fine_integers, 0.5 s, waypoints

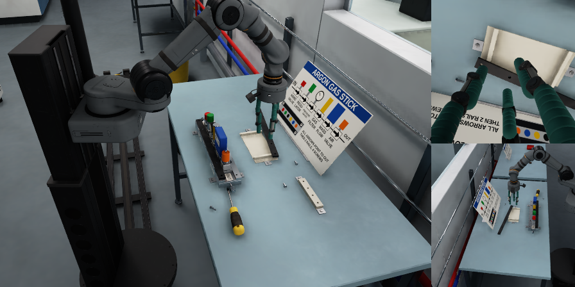R 587 104 103, 0 -3 -100, -96 28 -1, 48. Base. Camera 404 -993 846, -1 81 -59, 100 1 0
58702,10380,10297,18680,-24992,389,4847,0,0,0

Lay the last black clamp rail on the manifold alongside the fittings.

62451,8365,5514,22867,-21186,511,4849,-1,10,2
